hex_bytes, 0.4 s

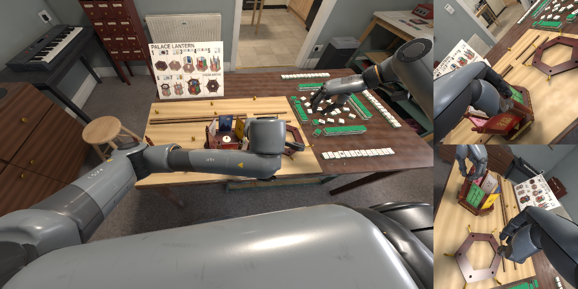R 380 380 392, 0 100 1, -90 -1 44, 11, tips 17 33 123, 25 60 125, 6 60 124, -13 40 67. L 131 439 294, -2 100 4, -12 4 -99, 5, tips 17 -37 123, 24 -57 124, 6 -61 125, -13 -42 57. Base. Head -8 58. Camera 647, 0 84 54, 100 0 0

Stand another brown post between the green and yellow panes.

800800800800800800E468008008008008008008008008008008008008DF41683581E7F3816FFF8008008008008008008008037ED7FE7EE7F0800800800800800
